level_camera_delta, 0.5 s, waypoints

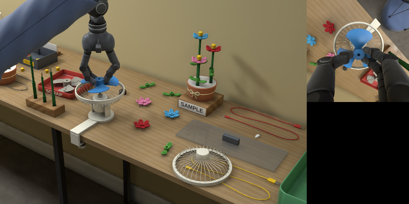R -180 740 1503, 0 100 0, -100 0 -5, 21, tips 0 -23 176, 15 23 178, -15 20 177. Base. Camera 903, 1 49 87, 100 -1 0

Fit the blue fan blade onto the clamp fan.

R500529500500500500485t500512496i500489497m500491497 B500500500
